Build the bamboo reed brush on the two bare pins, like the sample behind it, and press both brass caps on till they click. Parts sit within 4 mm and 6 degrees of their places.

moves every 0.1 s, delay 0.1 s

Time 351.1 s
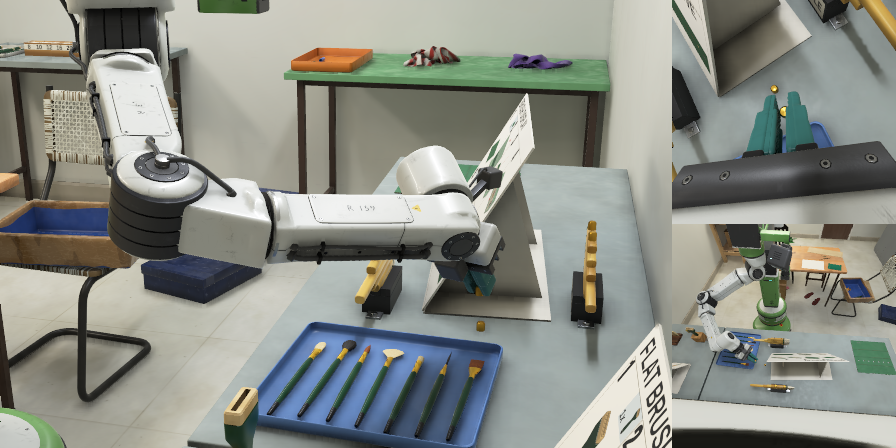C519 R549624545535577553584500445011e453574480

R463479538500489500500
R463480538500489501500e500493498
R464481538501490501500
R464483540501490500500
R465486540500490500500
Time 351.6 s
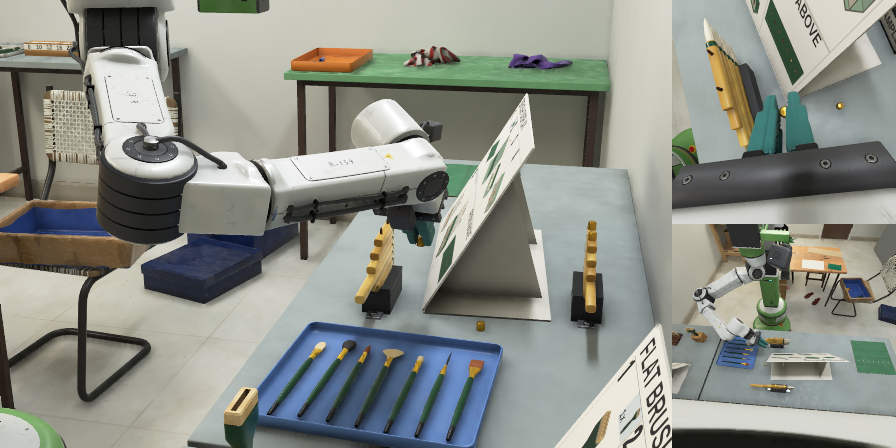C519 R530613565524577560592500462011e451570478

R469490536500492500500
R475494531500494500500
R484498523501496500500
R492501515500497500500
R497501507
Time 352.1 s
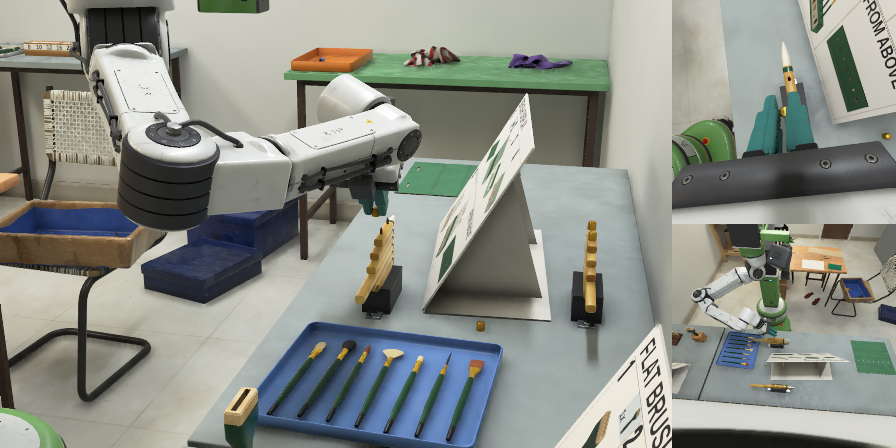C519 R515609582517577562597500474011e457567479

hold
hold
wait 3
R501500500
hold
hold
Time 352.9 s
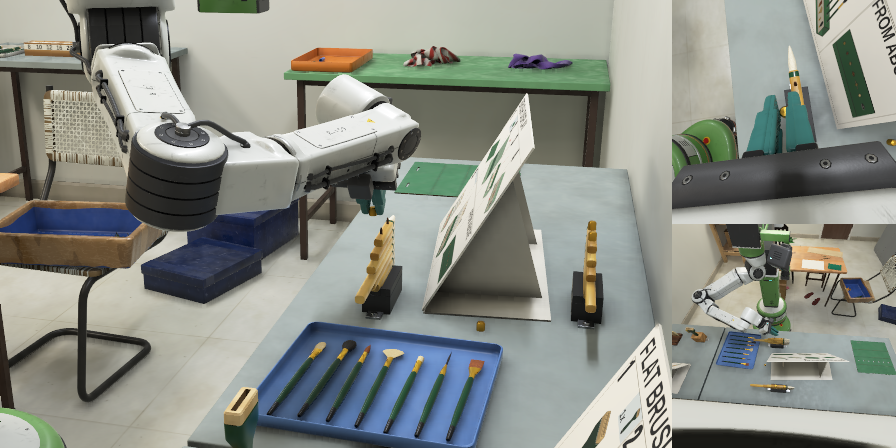C519 R515609584516577562597500476011e459567479

hold
R502501504
R505501508
R509502513
R512503517
R511504517501501501500
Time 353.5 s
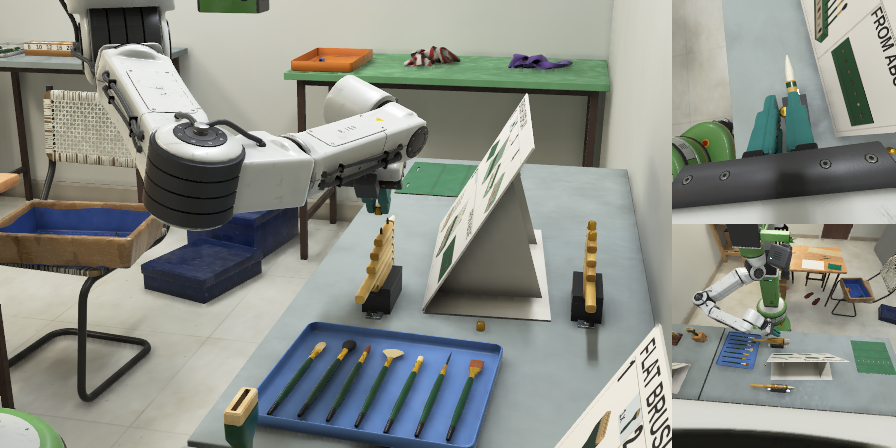C519 R518610588516577562597500476011e463567481

R509503513
R505504506
R502505502
R499506500
R499506500
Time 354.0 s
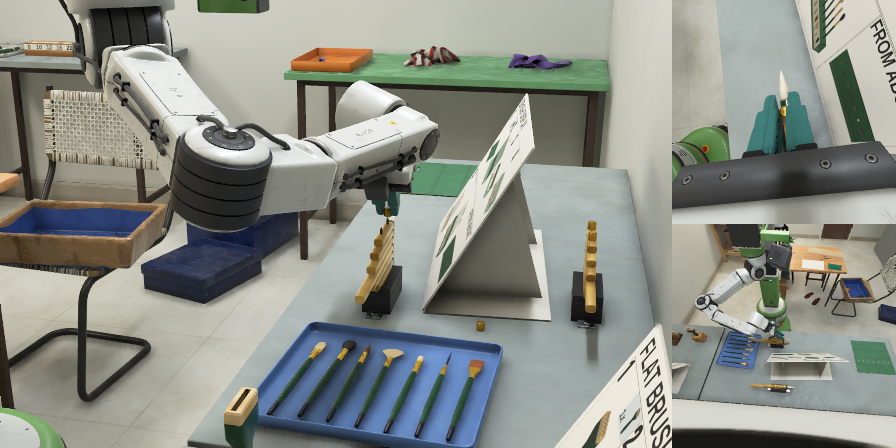C519 R521612592516576563597501475011e470569485

R500506500
R500505500
R500503500
hold
hold
R500501500499500500513
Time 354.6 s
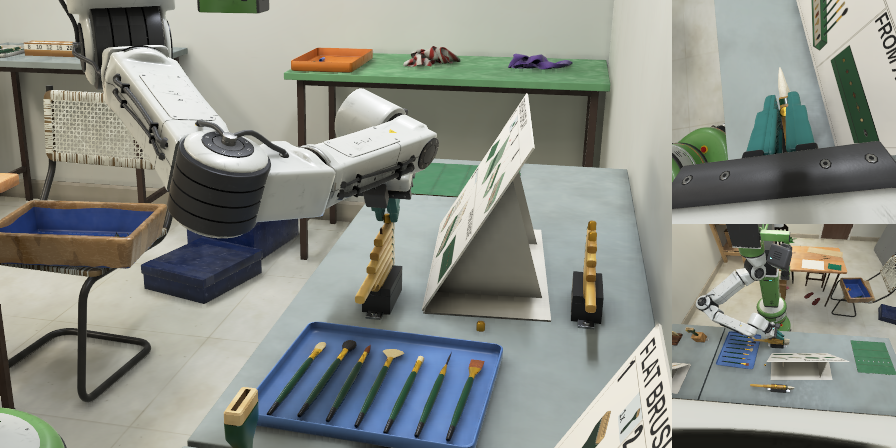C519 R521615592516576563597501475011e469571485

hold
hold
hold
hold
hold
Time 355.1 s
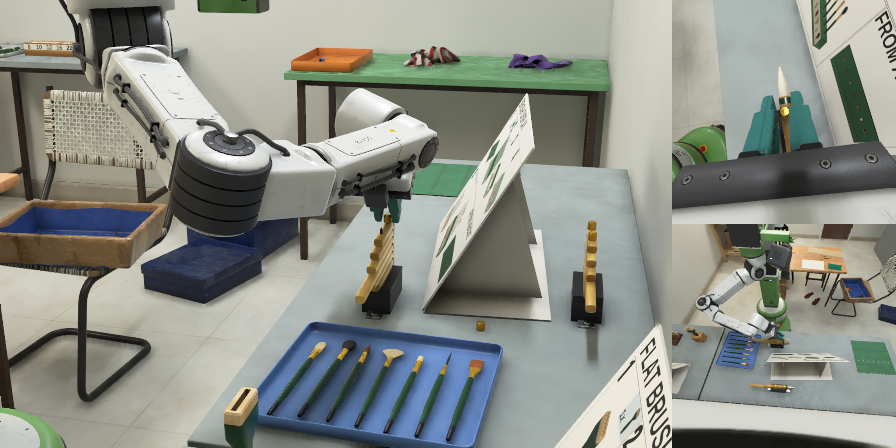C519 R521615592516577562597500475021e469570485

hold
hold
R499497499500500500516
R499492497
R500485491
R501479483
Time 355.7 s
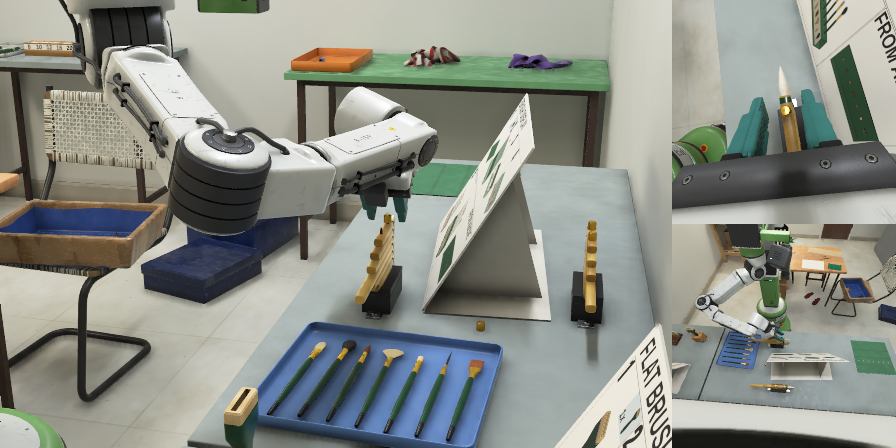C519 R521614592516577562597501475040e469569484

R506483472501501500500
R514495460
R520508453500502500500
R521518453500502500500
R523525458
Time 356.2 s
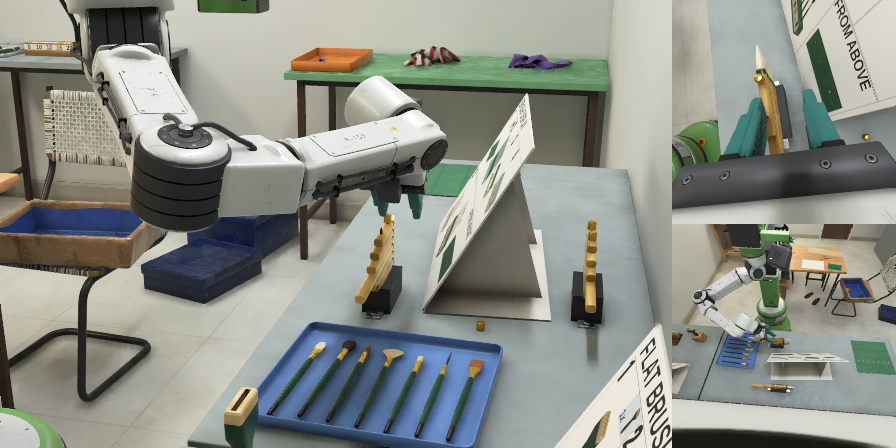C519 R526609575517576562596501473040e458568479

R525530462
R530532470500499499500
R535533478
R538529488500498500500
R537523497
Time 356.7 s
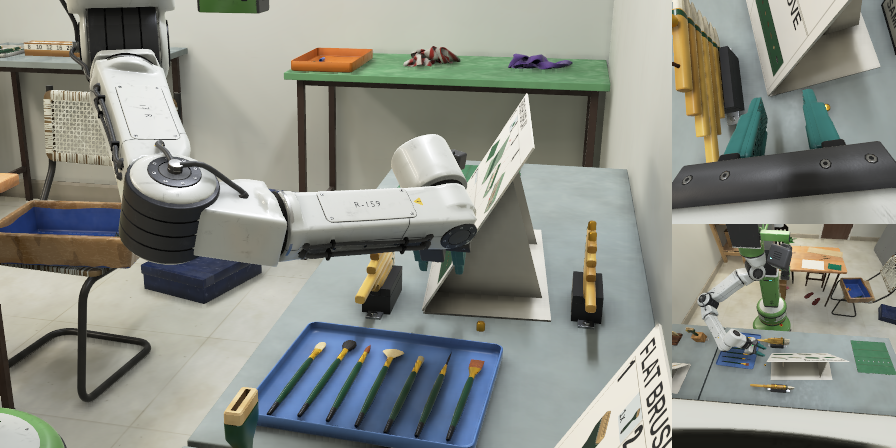C519 R541624557517576563596500473040e457577482

R528518503500499500500
R516514503
R507509501
hold
R500500501
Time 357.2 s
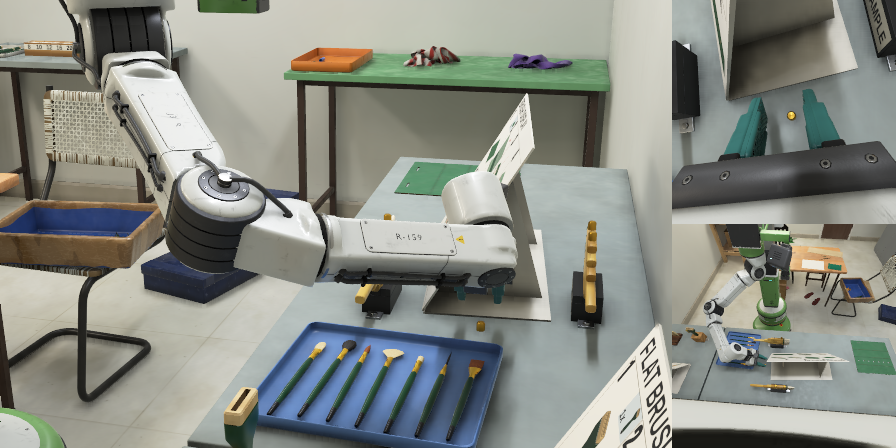C519 R553634557515575564597501475040e467582488

hold
hold
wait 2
R500503500
R501507499500500499500
R501513499
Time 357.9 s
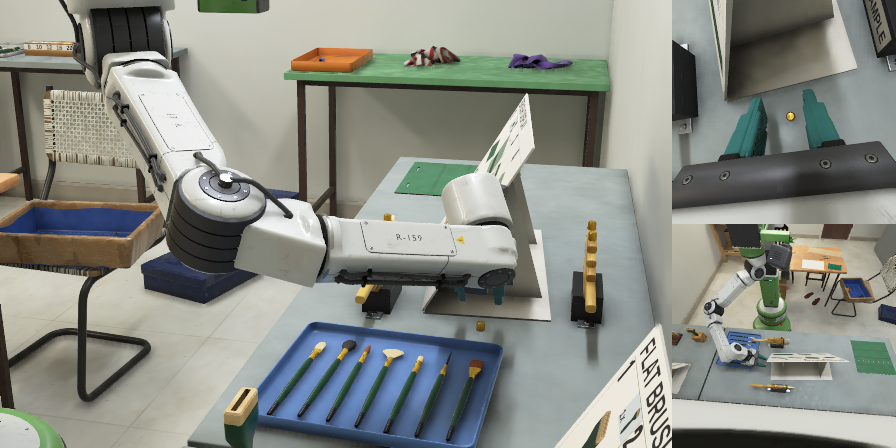C519 R553634557516575564597501475040e467582489

R501517500500500499484
R500517500
R500514500
R500511500
R500508500
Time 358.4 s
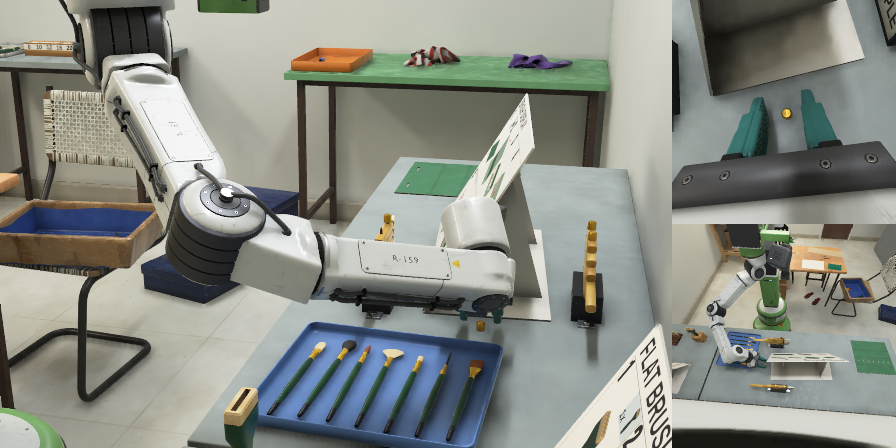C519 R553642557517575564597500475032e467586491

R500504500
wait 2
R499499500500500500476
hold
R500500500
hold
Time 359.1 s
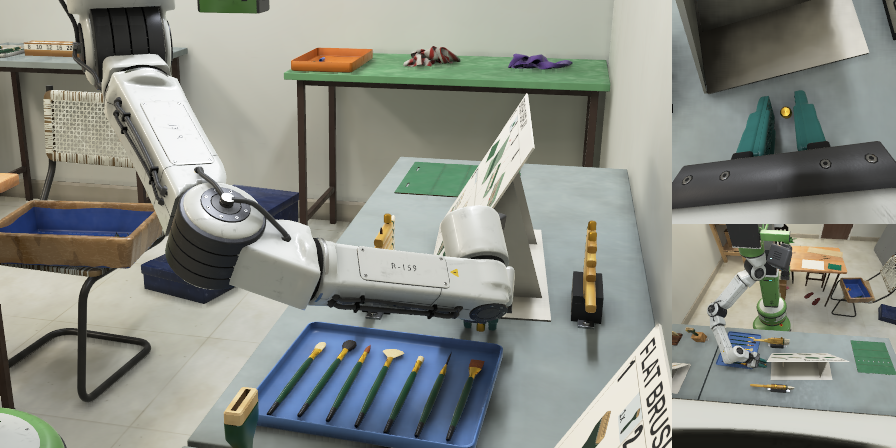C519 R553644557517575564597499475024e466588491

hold
hold
hold
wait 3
R499495500
R498489500
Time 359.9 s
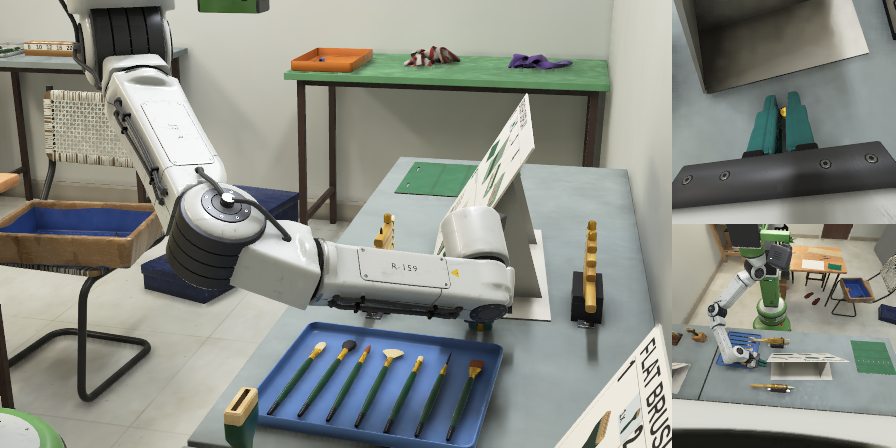C519 R553644557517575564597499475011e467588491

R493480499
R486473499
R476468499
R468466501
R465464505
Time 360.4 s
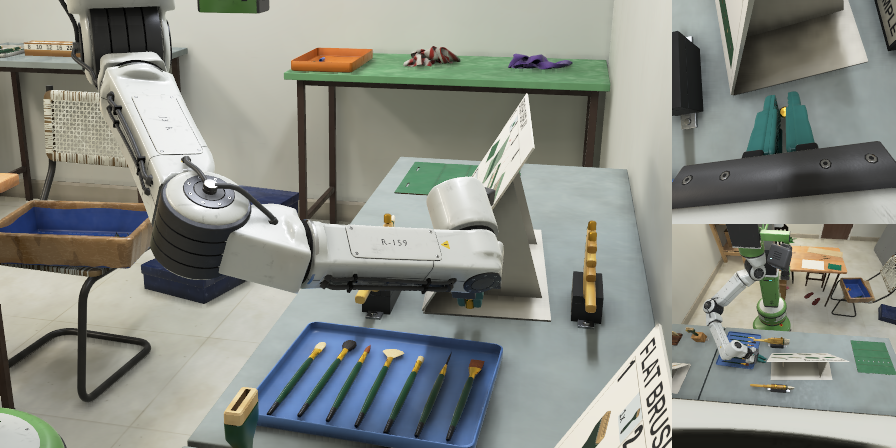C519 R547634556517575563597499475011e462582486

R466463510
R466465515
R465467519
R462472520
R460477518
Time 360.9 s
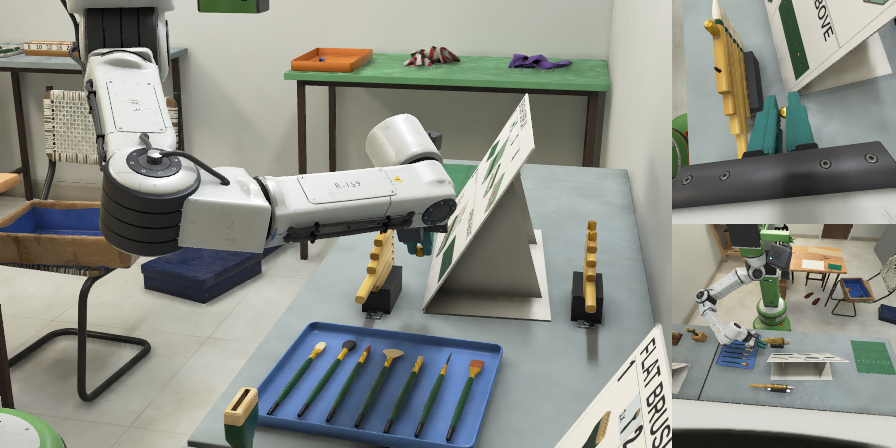C519 R529615562517575563597499475011e451573479

R463485516e482495495
R470491515
R480497513
R490502509
R497502505
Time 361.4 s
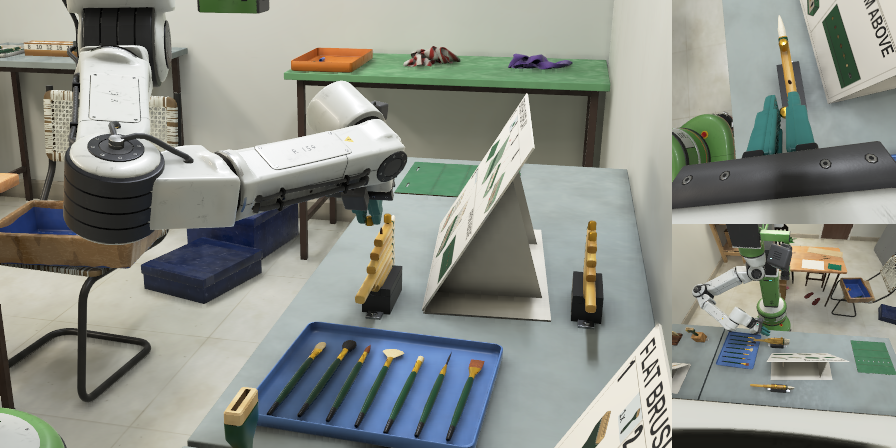C519 R512608571517575564597499475011e443569476

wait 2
R500500500
hold
R501500502
R504501505
R508502510
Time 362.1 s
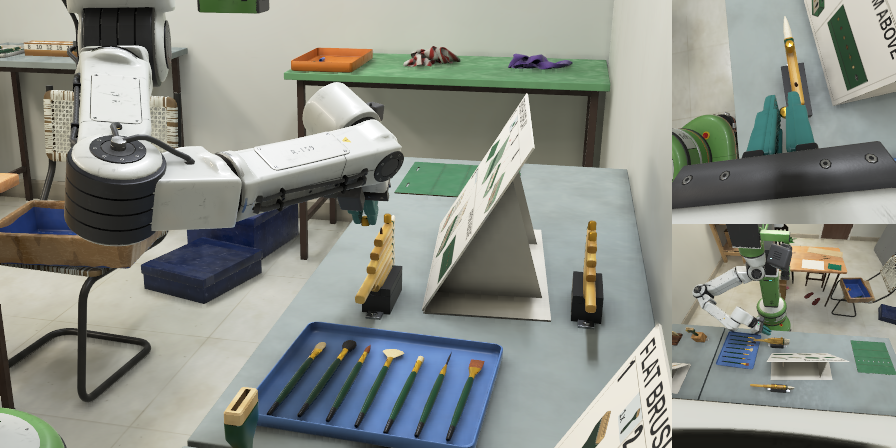C519 R512609572517575564597499475011e444569476

R512503516
R513504518499500501500
R511504515
R507504509500500500500
R503504504
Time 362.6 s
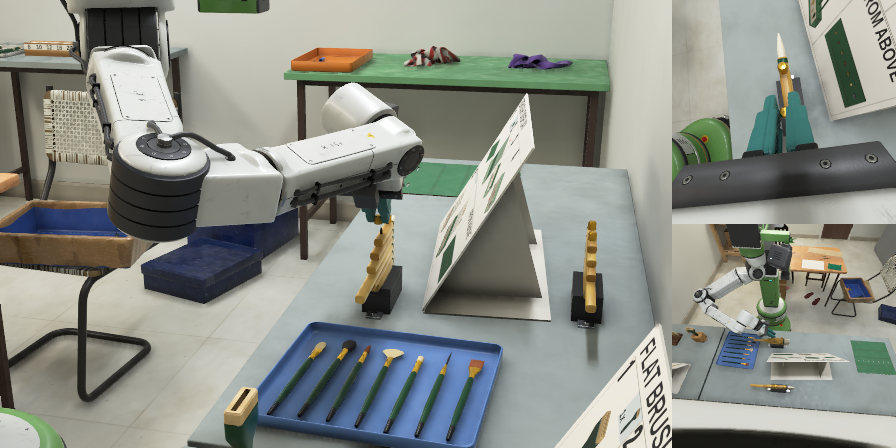C519 R517611579516576563597500475011e455569479

R501506501
R500507500
R500507500
R500506500
R500504500
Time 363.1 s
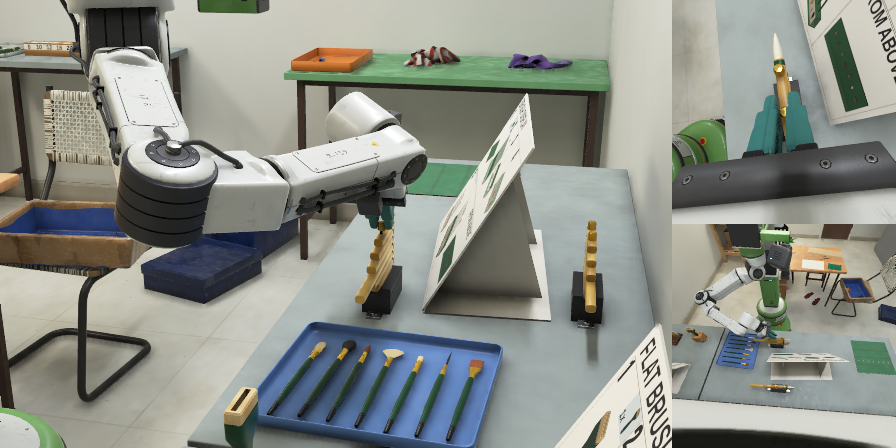C519 R518614580516576563597500475011e456572480

hold
hold
R499501500500500500511
hold
hold
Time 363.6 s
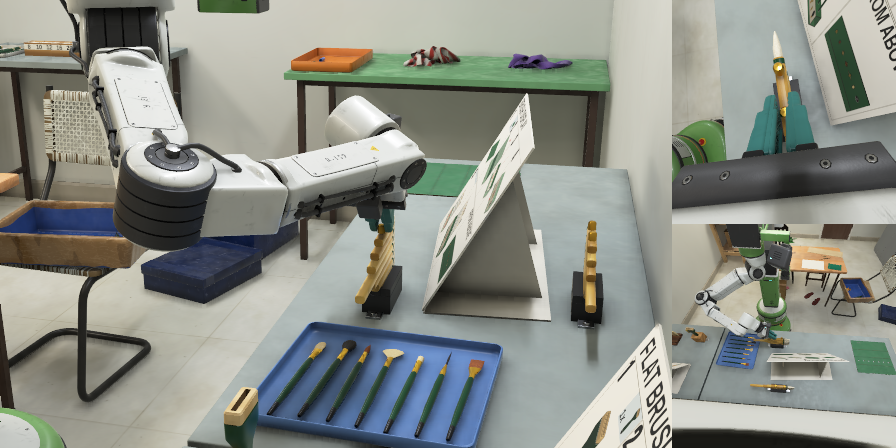C519 R518615580516575564597500475011e455572480

R500501500
hold
hold
R500497500
R500493501
R500490502
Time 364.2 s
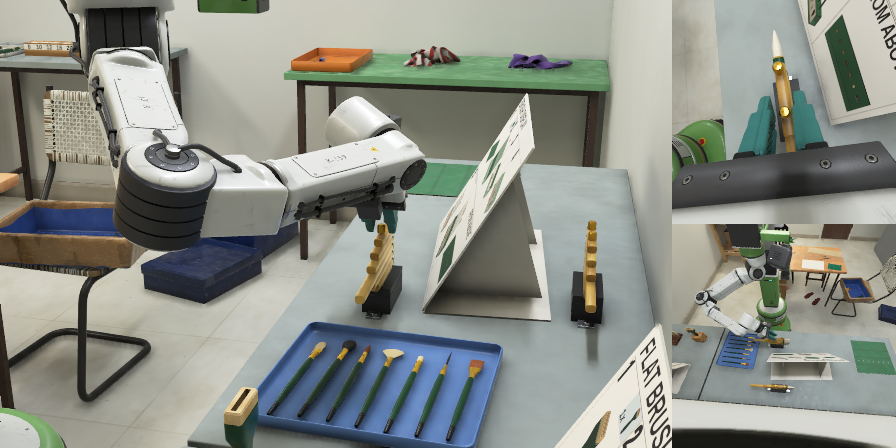C519 R518615580516576564597500475022e455572480

R500489502
R500491501
hold
hold
hold
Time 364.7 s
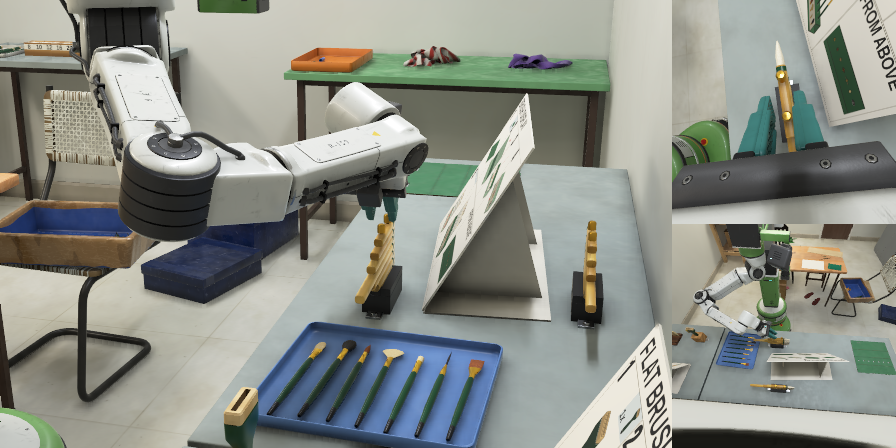C519 R518610581516576563597500475022e457570479

R499500500500500500478
hold
R500499500
hold
hold
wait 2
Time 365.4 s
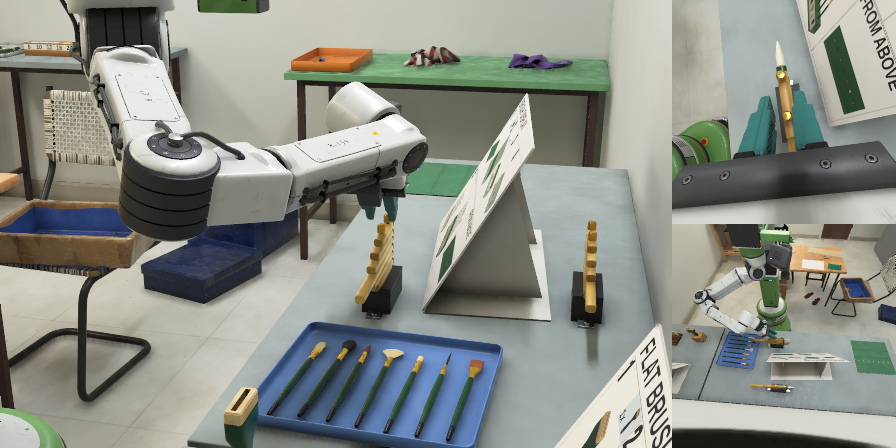C519 R518610581516576563597500475021e457570479

hold
hold
hold
R500501500
R500503501
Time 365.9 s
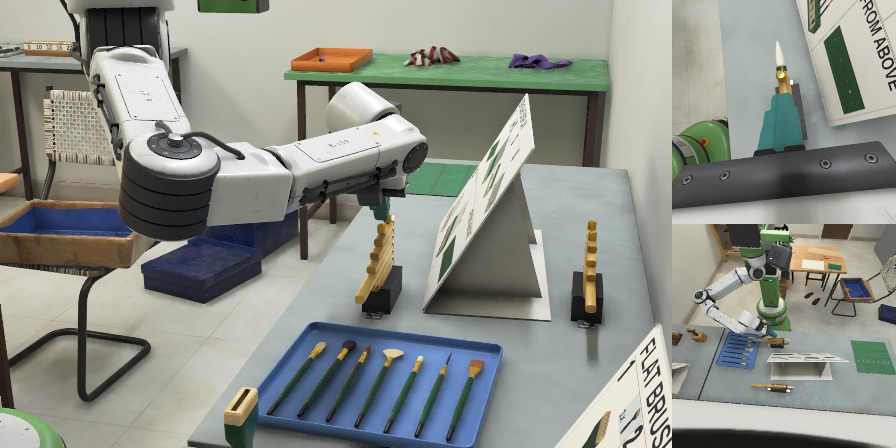C519 R518610581516576563597500475000e457570479

R500505501
R500507501
R500507500
R500509500
R500512500
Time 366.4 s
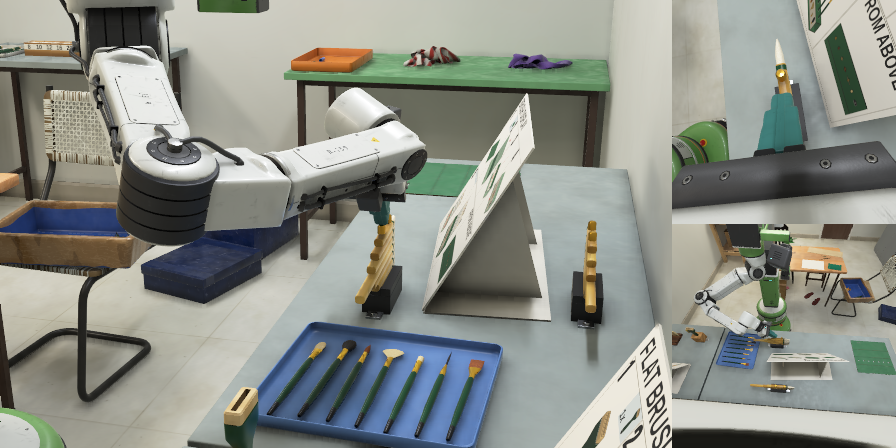C519 R518612581516575564597500475000e456571480

R500514501
R500515501
hold
hold
R500510501
R500504502
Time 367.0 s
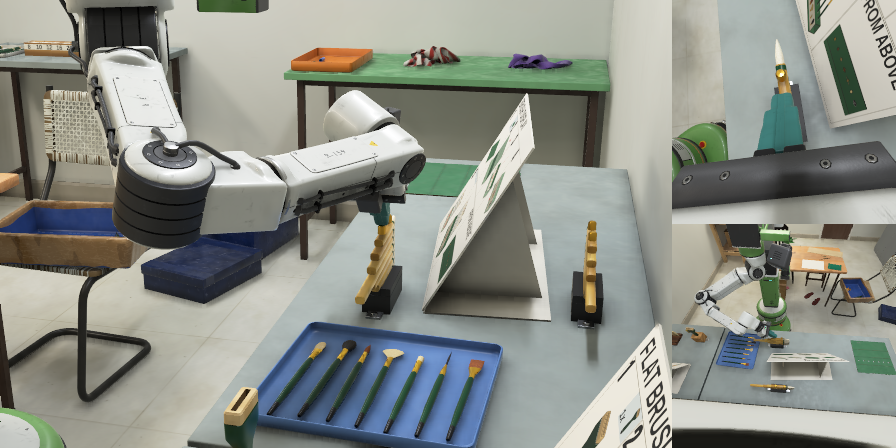C519 R518612581517574565597500475000e455572480

R501498505
R502492511
R505491521
R507494527
R506501525
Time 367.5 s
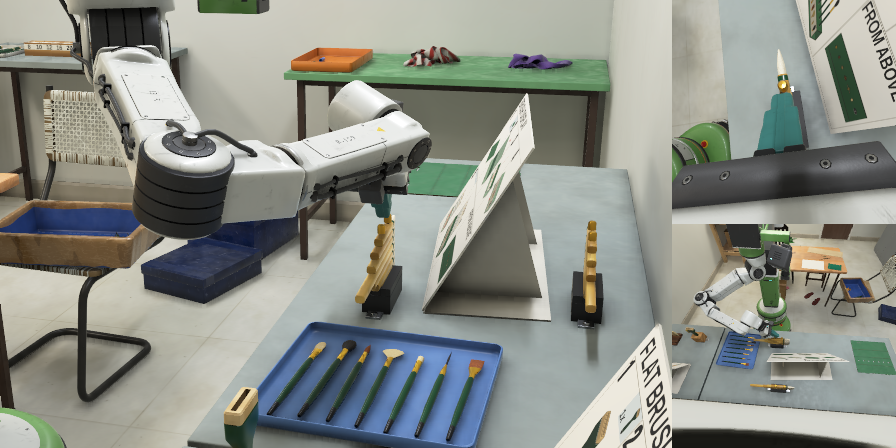C519 R519610586516576564597500475000e462569481

R504504516
R502507508
R500508503
R499508501
R499510500
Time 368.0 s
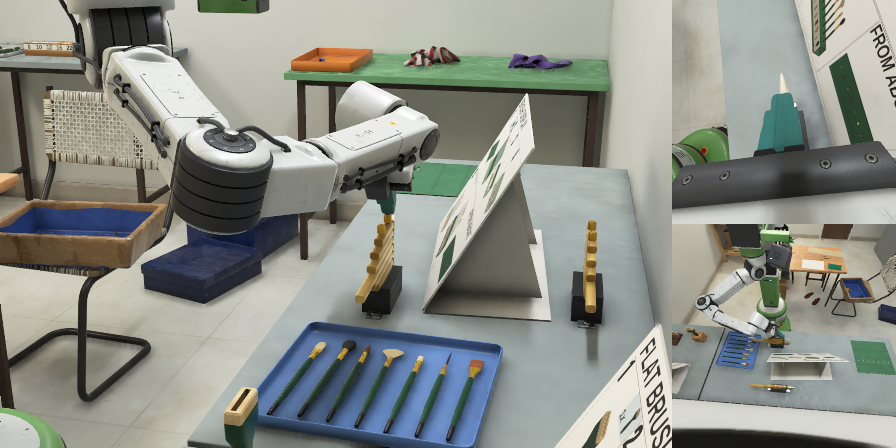C519 R521612593516575564597500475000e470570485

R500512501
R500514501
hold
R500514500
R500514500
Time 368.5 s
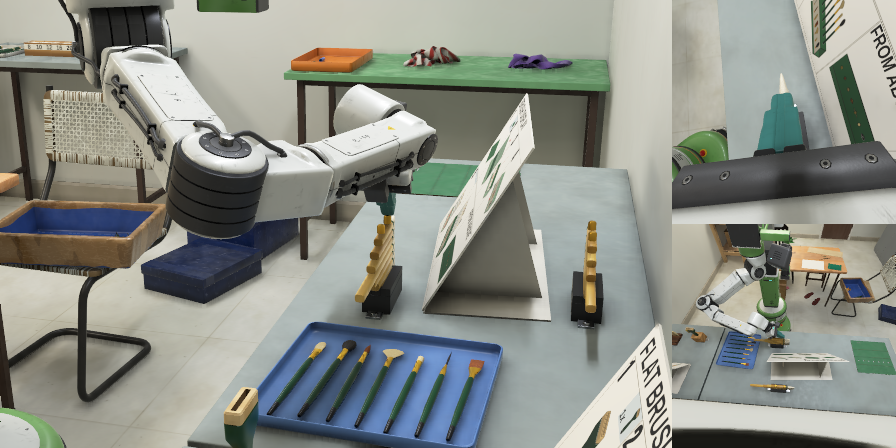C519 R521612593517574565597500475000e469571485

hold
hold
R500508500
R499501499497500501540
R498490497498500501540
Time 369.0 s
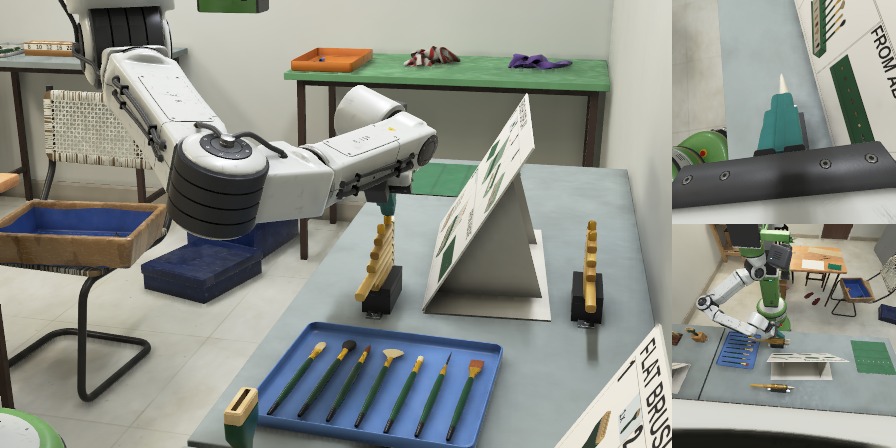C519 R521612594517574565597500475000e469571485

R497478493499500501540
R492469481499500500540
R487467470499500500540
R485470467500499500540
R487475470500499500540
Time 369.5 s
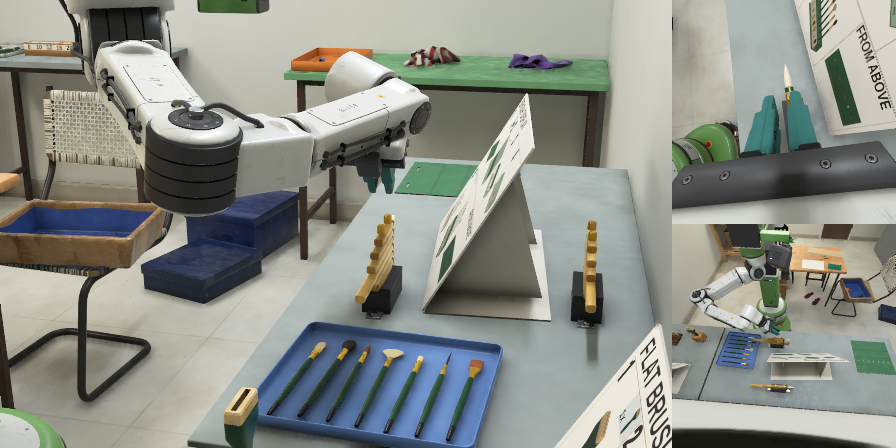C519 R517599584516576563597500475019e463563480

R490482478500500500540
R494488487500500500537
R497495495
hold
R500500500
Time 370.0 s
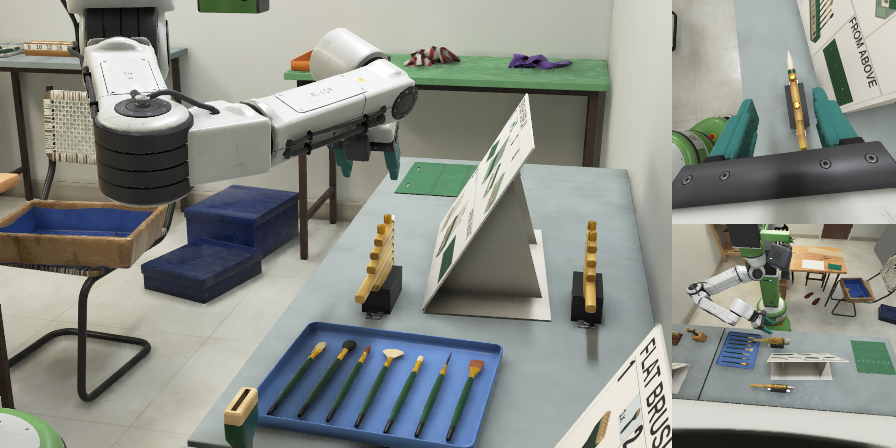C519 R513592576516576563597500475064e452559476

hold
hold
hold
hold
hold
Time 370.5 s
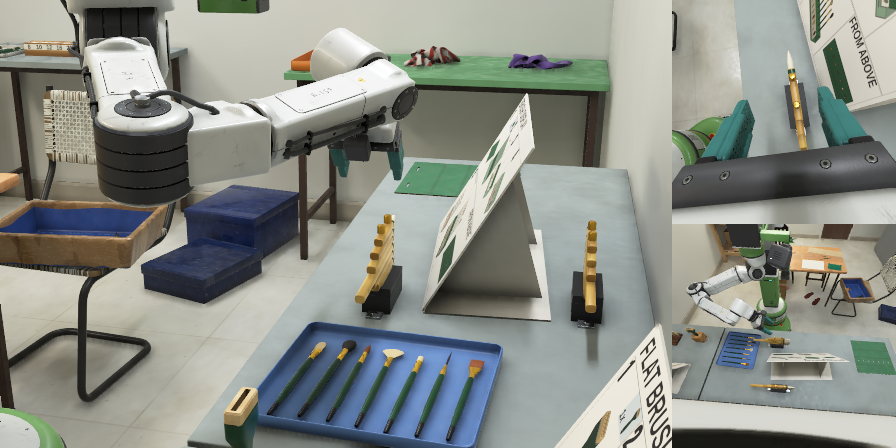C519 R514593576516576563597500476070e452560476

hold
hold
hold
hold
hold
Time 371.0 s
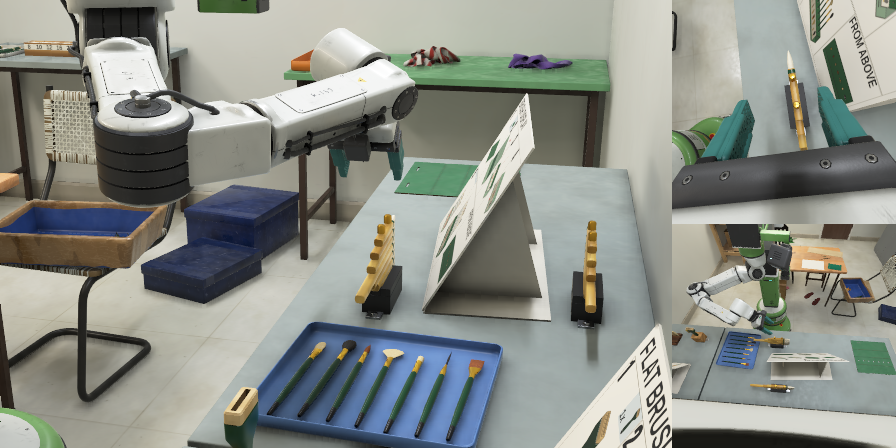C519 R514593576516576563597500476070e452560476

done
